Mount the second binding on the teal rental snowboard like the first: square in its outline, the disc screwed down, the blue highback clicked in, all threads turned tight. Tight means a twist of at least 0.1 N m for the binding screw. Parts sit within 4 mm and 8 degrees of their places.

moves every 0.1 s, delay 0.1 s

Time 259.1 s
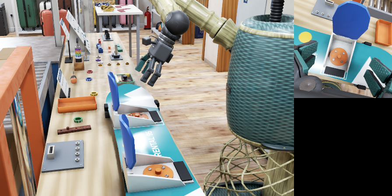C522 R496592527448585490482500598111e511519649

hold
hold
hold
hold
hold
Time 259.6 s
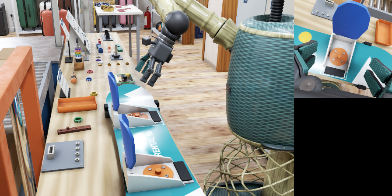C522 R496592527448585490482500598111e511519649

hold
hold
hold
hold
hold
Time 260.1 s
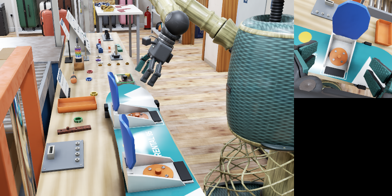C522 R496592527448585490482500598111e511519649

done
